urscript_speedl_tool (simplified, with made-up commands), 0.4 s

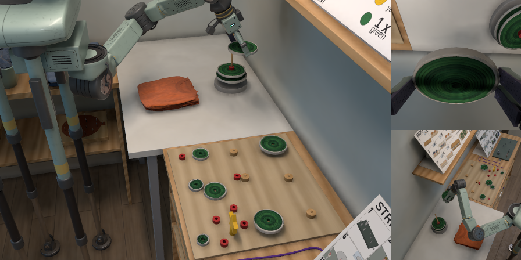R 168 657 1374, 45 88 11, -24 0 97, 106. Base. Camera 1728, 0 60 80, 100 0 0

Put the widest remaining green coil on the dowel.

speedl(in_tool([-0.022, 0.243, -0.008, -0.03, -0.01, -0.03]), a=5)
rq_move(51)
set_base([0.000, 0.000, 0.000])
